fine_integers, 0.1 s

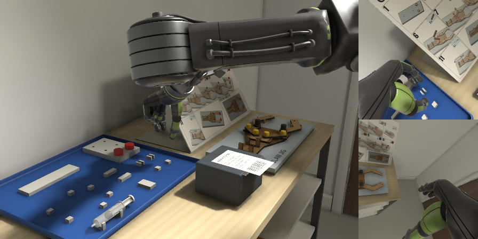R 380 -138 362, 0 0 -100, 100 0 0, 96, tips 15 -12 123, 21 106 124, 4 106 125, -13 107 122, -28 104 102. L 448 430 89, 9 0 -100, -94 -32 -9, 35, tips 15 -22 124, 23 -72 125, 6 -72 125, -10 -40 66, -22 -39 60. Base. Camera -465 675 450, 90 -28 -33, -29 -96 0
38034,-13797,36238,-22217,-22211,33,9600,1497,-1204,12306,2111,10565,12424,396,10633,12532,-1254,10668,12163,-2815,10436,10223,44755,42952,8896,-25077,17969,-1195,3545,1525,-2154,12412,2339,-7194,12541,624,-7205,12483,-967,-4047,6637,-2168,-3938,5996,0,0,0

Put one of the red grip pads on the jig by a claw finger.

38052,-13782,36233,-22218,-22214,27,9600,1492,-1200,12307,2112,10562,12425,393,10631,12533,-1256,10666,12164,-2816,10434,10224,46516,47752,8830,-26235,16790,-599,3556,1540,-2060,12394,2338,-7175,12542,622,-7300,12498,-967,-4050,6646,-2154,-3940,6011,-2,6,2
